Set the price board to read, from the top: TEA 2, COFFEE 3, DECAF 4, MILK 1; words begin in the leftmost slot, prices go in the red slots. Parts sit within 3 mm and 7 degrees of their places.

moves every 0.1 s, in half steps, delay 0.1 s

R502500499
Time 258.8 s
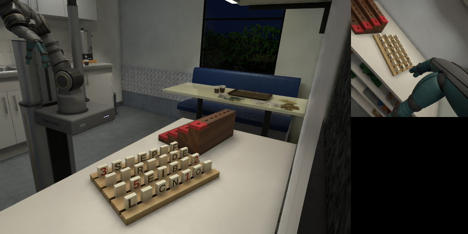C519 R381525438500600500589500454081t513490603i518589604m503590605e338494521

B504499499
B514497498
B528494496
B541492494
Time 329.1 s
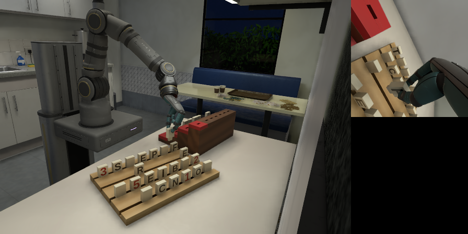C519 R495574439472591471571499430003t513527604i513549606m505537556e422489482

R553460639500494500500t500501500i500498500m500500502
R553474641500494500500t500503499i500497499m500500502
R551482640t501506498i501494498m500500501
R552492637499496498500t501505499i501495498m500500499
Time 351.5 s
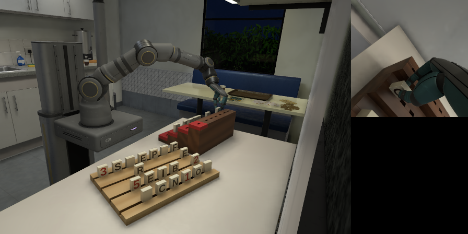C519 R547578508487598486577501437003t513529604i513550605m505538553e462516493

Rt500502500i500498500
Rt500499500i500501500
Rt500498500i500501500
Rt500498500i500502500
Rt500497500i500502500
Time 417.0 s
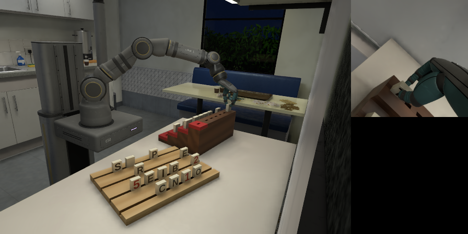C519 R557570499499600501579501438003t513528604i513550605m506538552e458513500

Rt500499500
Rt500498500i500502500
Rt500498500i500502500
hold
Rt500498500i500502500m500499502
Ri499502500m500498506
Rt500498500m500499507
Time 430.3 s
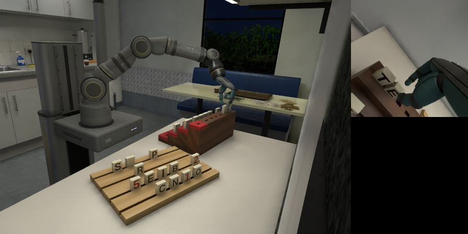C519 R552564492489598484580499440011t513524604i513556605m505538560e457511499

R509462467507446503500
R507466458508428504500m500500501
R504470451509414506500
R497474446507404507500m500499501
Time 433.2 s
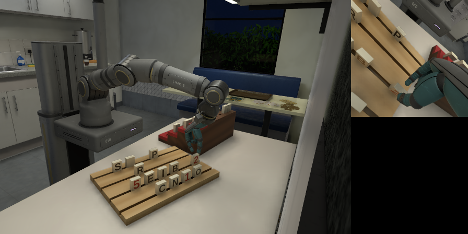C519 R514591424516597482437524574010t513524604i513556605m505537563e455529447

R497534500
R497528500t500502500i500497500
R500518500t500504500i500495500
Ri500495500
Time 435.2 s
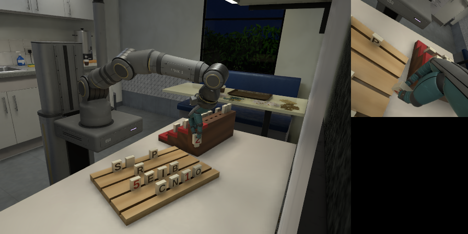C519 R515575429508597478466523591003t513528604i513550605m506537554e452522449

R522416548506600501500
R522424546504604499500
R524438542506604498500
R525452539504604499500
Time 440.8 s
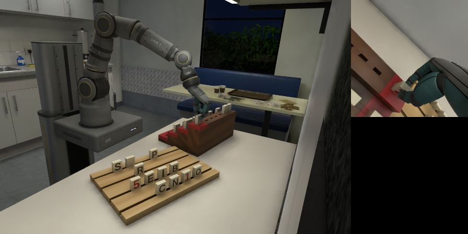C519 R519570453490599510577514438004t513528604i513550605m506538552e430492479

Rt500498500
Rt500498500i500501500
Rt500497500i500502500
Ri500503500
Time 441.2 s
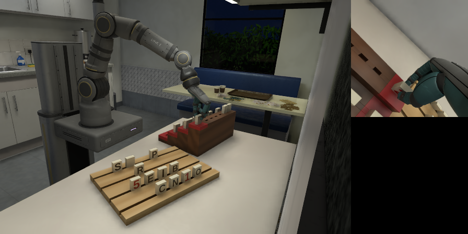C519 R519570453490599510577514438007t513526604i513552605m506538552e430492479

Rm500500502
Ri500502500m500500503
Rt500499500i499502500m500500505
R502496499m500499506
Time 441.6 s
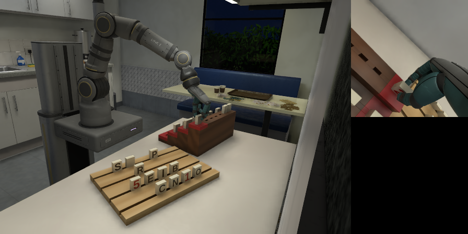C519 R519570453490599510577514438010t513524604i513555605m506538555e430492479

R502480499m500499504
R500462500m500500503
R499454498
R499458498m500500502
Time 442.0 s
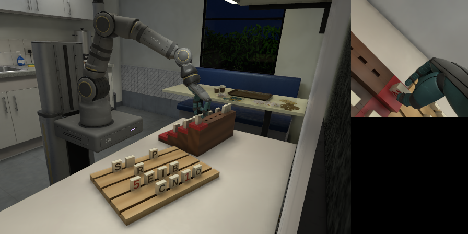C519 R519566453490599510577514438011t513523604i512556605m506537560e429491480

R499474498
hold
Rm500500501
hold
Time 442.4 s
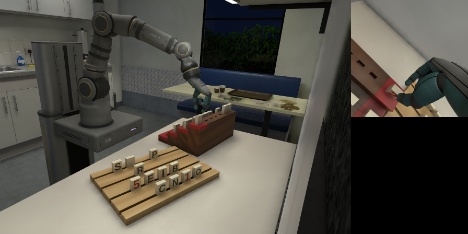C519 R519562453490599510577514438011t513523604i512556605m506537561e428491480

Rm500500501
B500501500
B500508500
B500520500
B499535500
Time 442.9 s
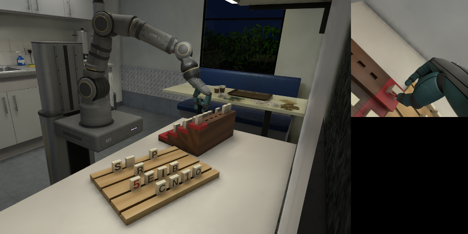C519 R520562455490599510577514438010t513523604i512556605m506537562e430491483

B499548499
B499558499
B499564499
B499565500
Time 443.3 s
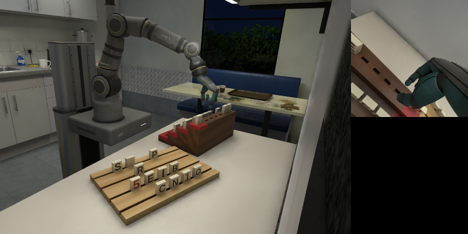C519 R531562475490599510577514437010t513523604i512556605m506537562e441491502

B499562500
B500555499
B500546499
B500533500
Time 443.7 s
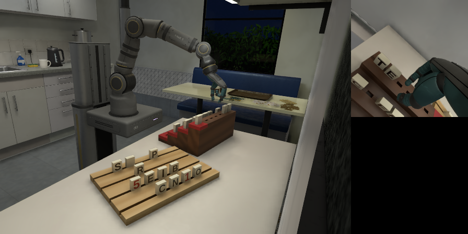C519 R543562495490599509577514437010t513523604i512556605m506537562e452491521

B499518500
hold
hold
hold
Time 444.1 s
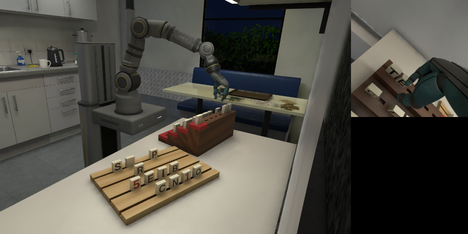C519 R545562498490599510577514437010t513523604i512556605m506537562e454491525

R503500500
hold
hold
R498498497
R491496484
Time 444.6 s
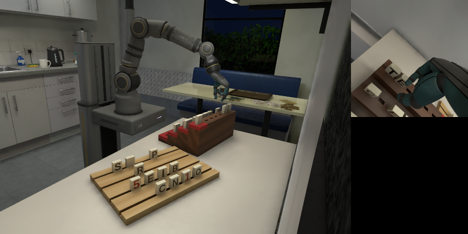C519 R545562498490599510577514437010t513523604i512556605m506537562e454491525

R481494467499502498500
R465492439499504498500
R450488415498504497500
R437486393498506497500
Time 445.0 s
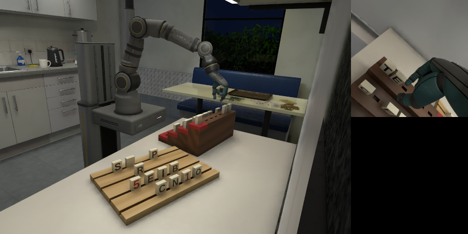C519 R541561492490599509576513436010t513523604i512556605m506537562e451490525

R429486379498506497500
R424488372496508498500
R424492368495508496500
R424496368495508496500
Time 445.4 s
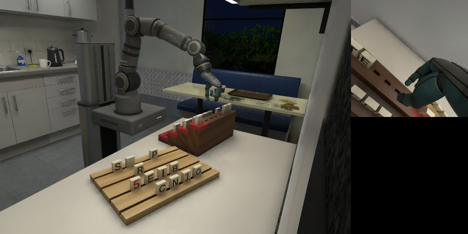C519 R530559472493599508574511433010t513523604i512556605m506537562e447489523

R424502368495506496500
R421512367495506496500
R421524367495506496500
R422542369495508496500
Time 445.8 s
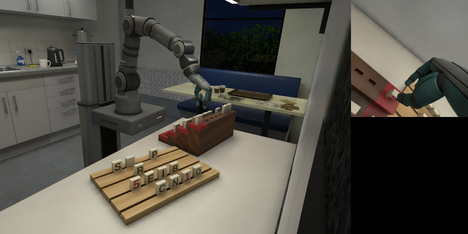C519 R517560450495600506571507430010t513523604i512556605m506537562e447490518

R422556369495508496500
R422572369496508498500
R422580369496506498500
R424586372495506496500
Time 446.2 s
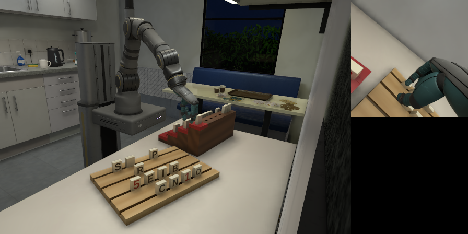C519 R504570428497600504568504427010t513523604i512556605m506537562e450495505

R429586379495506496500
R438578395495506496500
R449570414496506498500
R463552438
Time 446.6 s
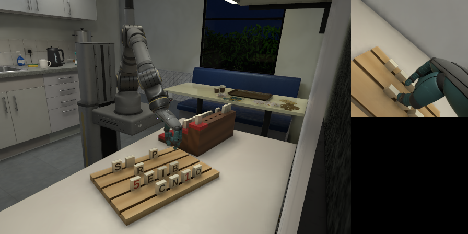C519 R492584408499600502566502425010t513523604i512556605m506537562e449504490

R476536458497502500500
R488518479
R496508491
hold
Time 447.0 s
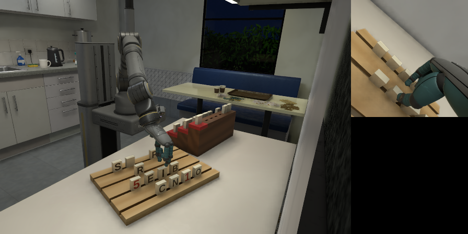C519 R488590401500600501565501424010t513523604i512556605m506537562e448508485

hold
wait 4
R501498502
hold
hold
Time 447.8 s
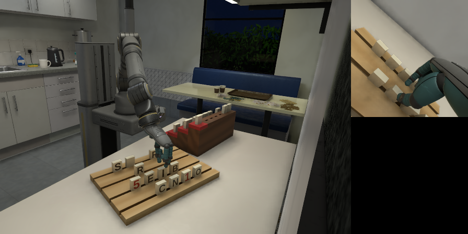C519 R488590401500600500565500424010t513523604i512556605m506537562e448508485

hold
R500516500500506500500
R498528501500512500500
R498536501
R498528501t500502500i500497500
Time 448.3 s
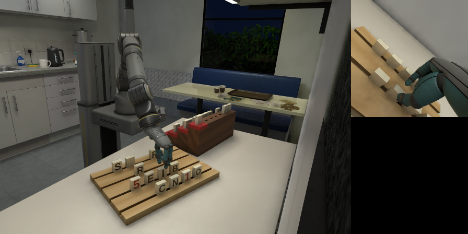C519 R488593401500600500562500421010t513523604i512556605m506537562e449509485

R500518500t500505500i501495500
Ri501495500
Rt500501500i500499500
R500500500t500504499i500495499
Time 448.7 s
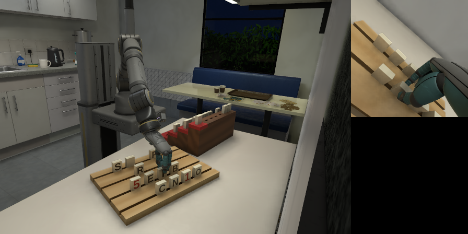C519 R488596401500600500561500421005t513527604i513551605m506537562e449510484

Rt500508498i501491498m500500497
hold
Rt501508498
Rt501507498m500500497
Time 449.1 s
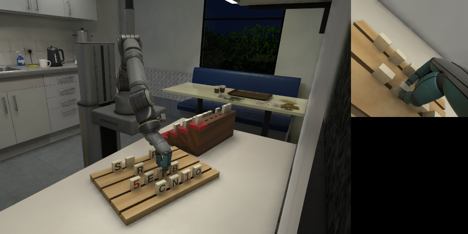C519 R488596401500600500561500421002t513528604i513549605m506537559e448510484

R500494500t501506499i501495498
R500488500t501504499i501496499m500500497
R500470500t500503499i500497499
R500452500t500502499i500498499m499500500
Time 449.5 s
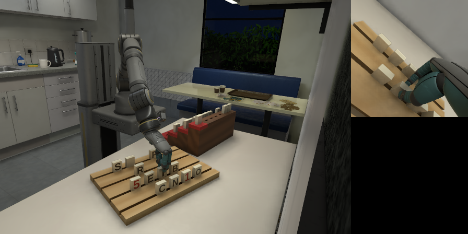C519 R488594401500600500561500421003t513528604i513550606m506537556e449509485

R500426500m500500502
R504408502t500502500
R515398514500488500500t501505499i501496499
R529396531500474500500t501508498i501493498m500500499
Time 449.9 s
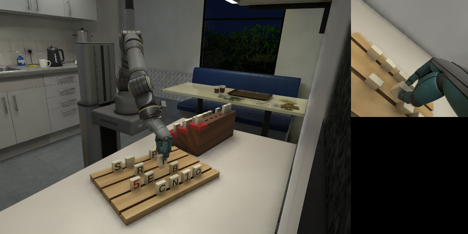C519 R488580401500600500562500421004t513527604i513550605m506537558e449504490

R548400557500452500500i501492498m500500497
R565404582500434500500i501493498
R579410608500416500500t501506498i501494498
R586416625500404500500t501505499i501495499
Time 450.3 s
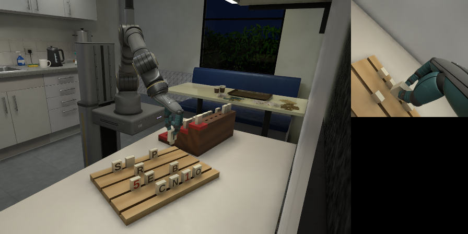C519 R498564413500600500584500446003t513528604i513549605m506537555e446499496

R584426639502396499500t501504499i501496499
R578438646502392499500m500500501
R568456648502390499500t500503499i500497499
R560470651502390499500t500502499i500498499m500500502
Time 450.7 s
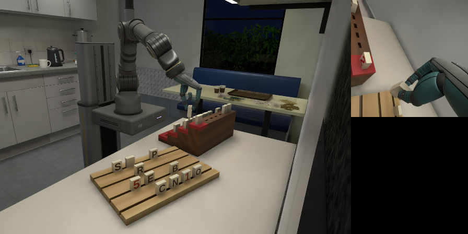C519 R511553437500600499600500504003t513528604i514550606m506537556e446496500

R550488651502392499500m500500502
R541498652503392500500t500502500m499500503
R532510649503392500500t500505499i500495499
R525518646503392500500t501508498i501493498m500500499
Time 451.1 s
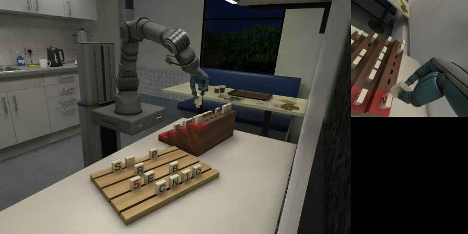C519 R519551462500600499578500562003t513527604i513550605m505537559e448496502

R518528639503392500500m500500497
R512534636503392500500t501506498
R508538629503392500500t501505499i501495499
R503542623502392499500t500504499i500496499
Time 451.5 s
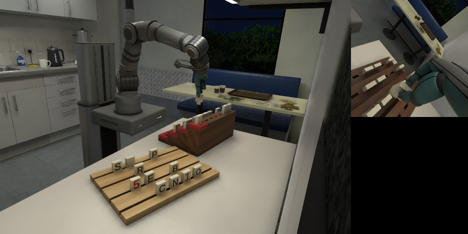C519 R521557486500600500526500596003t513528604i513549605m505537556e453497503

R500548615500392500500m500500501
R497552610500394500500t500503499i500497499
R497554600501396502500i500498499m500500502
R497556590501402502500t500502499m500500502
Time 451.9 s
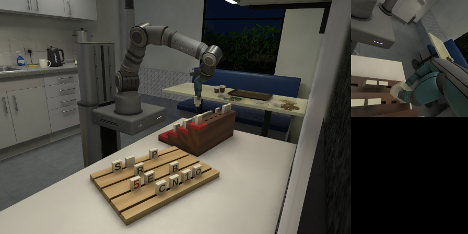C519 R521565505500600500465500593003t513528604i513550606m505537557e461500503

R499556574501414502500t500502500m500500503
R499556562500430500500t500503499i500496499
R500552542500450500500t500507498i501493498m500499500
R500548527500466500500m500500497
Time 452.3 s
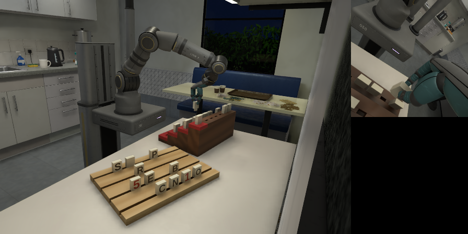C519 R521575516499600501427499569003t513528604i513550605m505537559e468504504

R499542513500482500500
R501534504t501506499
R500520500t501505499i501494499m500500498
Rm500500499
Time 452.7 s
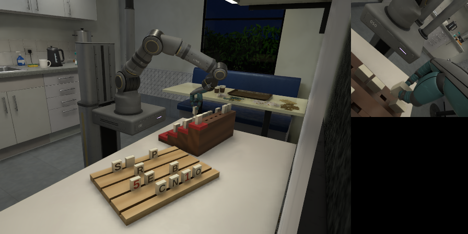C519 R521581518499600501422499562003t513528604i513549605m505537556e471506504

R499502498t501505499i501496499
Rt500503499i500497499m500500501
Rm500500502
Rt500502499i500498499
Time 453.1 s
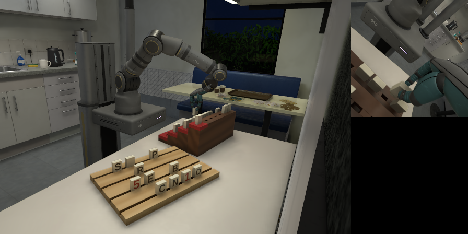C519 R521582518499600500422499563003t513528604i513550606m505537556e471506504

Rm500500502
Rt500502500m500500502
R500498497m500500502
Rt501505499i501495499
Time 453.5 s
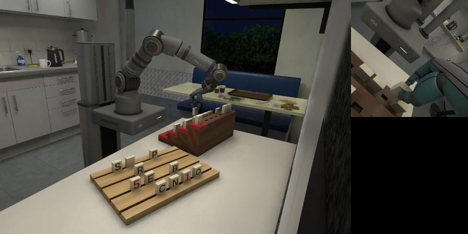C519 R521581518499600500422499563004t513527605i513550605m505537559e471506504

Ri501496499m500500499
Rt500504499
Rt500503499i500497499m500500499
Rt500502499i500498499m500500501
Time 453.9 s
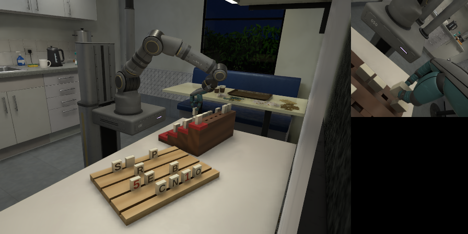C519 R521581518499600500422499563003t513528605i513550606m505537558e471506504

R497512500502502499500t500502500
R496534498502506499500
R494548499502508499500t501505499i501496499
R496546498m500500499
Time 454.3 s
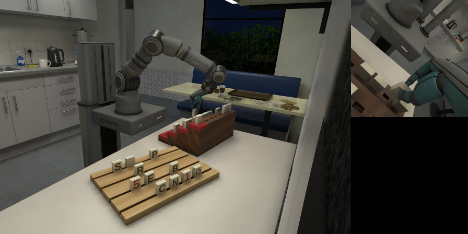C519 R520586518500600501424499565004t513527605i513550605m505537559e472507503

R497532500t500504499
R499520498t500503499i500497499
R500516500t500502499
R500514500i500498499m500500501
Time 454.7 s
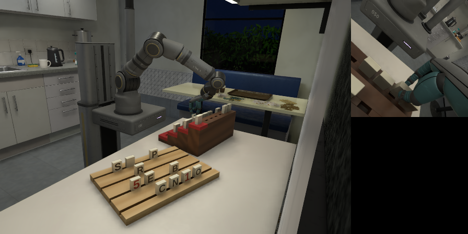C519 R520591518500600501424499565003t513528605i513550605m506537558e473509502

R500510500i500498500
R499506498t501505499i501496499
Rt501508498i501492498m500500499
Ri501493498m500500497
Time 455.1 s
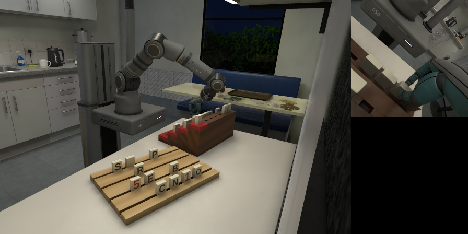C519 R520592518500600501424499565003t513528604i513550606m506537559e473509501

Rt500506498
Rt500504499i500495499
R499502498t500503499i500497499
R499506498t500502499m500500501
R500510500t500502500i500498499m500500502
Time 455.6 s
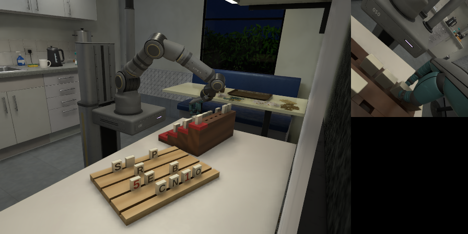C519 R520592518500600501424499565003t513528604i513550606m506537557e473509501

R500508500t500502500m500500503
Rt500501500i500499500m500500501
Ri500499500m500500498
R497500500t500499500i500501500m500500498
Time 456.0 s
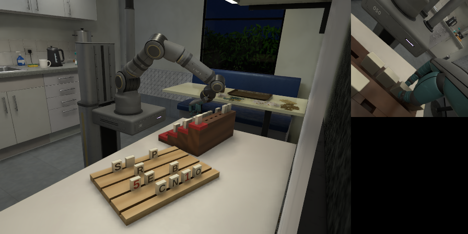C519 R520594518500600501424499565004t513527605i513550606m506537559e474510501

Rt500498500i500502500
Rt500497500i500503500
Rt500497500
Ri499504500m500500501
